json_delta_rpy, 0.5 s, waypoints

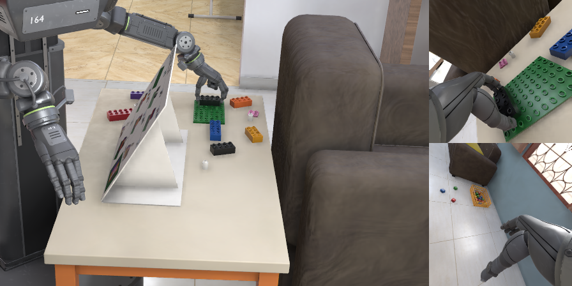R 520 -227 242, 0 0 -100, 100 0 0, 81, tips 13 -10 103, 18 89 104, 3 90 105, -11 90 102, -24 88 86. L -9 580 28, 0 0 -100, -65 -76 0, 60, tips 13 -2 104, 20 -75 105, 6 -75 105, -8 -35 49, -18 -35 44. Base. Camera 1544 -783 923, -66 60 -45, 65 76 5

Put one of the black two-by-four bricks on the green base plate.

{"right": {"position": {"x": 0.5, "y": 0.7, "z": -0.9}}, "left": {"position": {"x": 0.0, "y": 0.0, "z": 2.0}, "grip": 0.56, "thumb": {"thumb_x": 0.0, "thumb_y": -3.4, "thumb_z": 0.0}, "index": {"index_x": 0.0, "index_y": 1.4, "index_z": 0.0}, "middle": {"middle_x": 0.0, "middle_y": 1.0, "middle_z": 0.0}, "ring": {"ring_x": 0.1, "ring_y": 1.0, "ring_z": 3.6}, "little": {"little_x": 0.1, "little_y": 1.1, "little_z": 2.9}}, "base": {"forward": 0.1, "left": 0.0, "turn_left": 0.0}}
